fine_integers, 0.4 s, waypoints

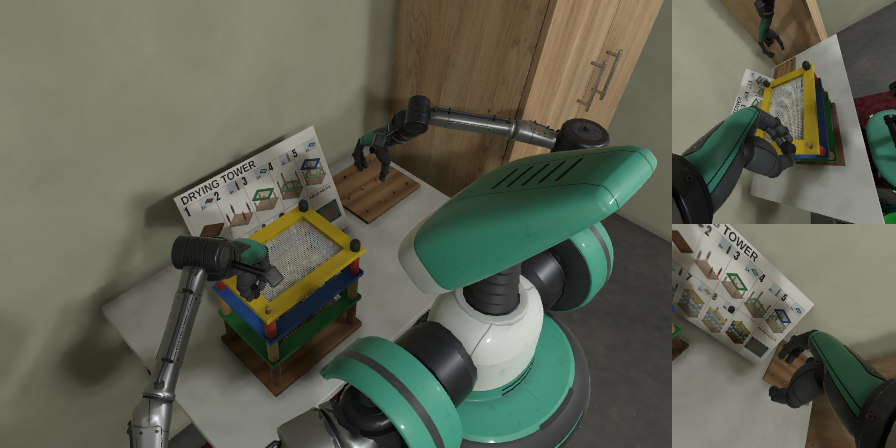R 509 -303 265, -4 1 -100, 100 2 -4, 46, tips 15 16 125, 24 77 125, 6 77 125, -10 41 66, -22 39 60. L 369 162 348, 1 1 -100, -44 90 1, 13, tips 15 -32 124, 24 -61 126, 6 -60 125, -10 -43 56, -22 -42 51. Base. Camera -162 498 1139, 49 -50 -71, -70 -71 2
50936,-30279,26529,-21739,-22182,384,4553,1502,1636,12460,2382,7700,12516,571,7679,12477,-963,4062,6619,-2153,3937,5957,36930,16209,34821,-7046,30512,139,1348,1496,-3175,12391,2357,-6053,12554,621,-5993,12470,-1040,-4251,5581,-2189,-4173,5100,0,0,0

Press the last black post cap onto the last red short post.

50951,-30281,26522,-21739,-22181,381,4583,1505,1567,12392,2380,7718,12518,568,7684,12473,-963,4062,6630,-2151,3870,5943,35448,14735,33370,-6032,30780,95,42,1491,-4172,12193,2257,-5352,12353,621,-5693,12370,-1040,-4351,5581,-2140,-4148,5124,-9,-5,0
